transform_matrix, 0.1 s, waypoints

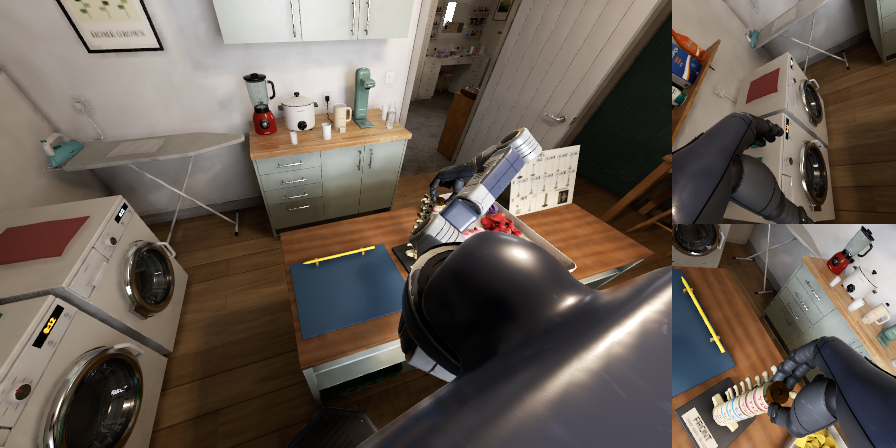R 313 -686 1172, 0 1 -100, 100 10 0, 20, tips 15 29 124, 24 65 125, 6 63 125, -10 41 63, -21 39 57. L 494 347 1364, 0 0 -100, -100 0 0, 96, tips 15 12 123, 21 -106 124, 4 -106 125, -13 -107 122, -28 -104 102. Base. Head -40 45. Camera 94 -54 1626, 54 -46 -70, -64 -76 0
right matrix: -0.099 0.995 -0.003 0.313 0.995 0.099 0.007 -0.686 0.007 -0.002 -1.000 1.172; gripper: 0.020; thumb: 0.015 0.029 0.124; index: 0.024 0.065 0.125; middle: 0.006 0.063 0.125; ring: -0.010 0.041 0.063; little: -0.021 0.039 0.057
left matrix: 0.000 -1.000 -0.002 0.494 -1.000 0.000 -0.001 0.347 0.001 0.002 -1.000 1.364; gripper: 0.096; thumb: 0.015 0.012 0.123; index: 0.021 -0.106 0.124; middle: 0.004 -0.106 0.125; ring: -0.013 -0.107 0.122; little: -0.028 -0.104 0.102
base: 0.000 0.000 0.000
head: -0.700 0.779

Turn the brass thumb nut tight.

right matrix: 0.364 0.931 -0.001 0.311 0.931 -0.364 0.008 -0.684 0.007 -0.003 -1.000 1.172; gripper: 0.006; thumb: 0.016 0.036 0.123; index: 0.023 0.060 0.124; middle: 0.006 0.060 0.124; ring: -0.010 0.041 0.060; little: -0.020 0.040 0.055
left matrix: 0.000 -1.000 -0.001 0.494 -1.000 0.000 -0.001 0.348 0.001 0.001 -1.000 1.363
head: -0.699 0.779
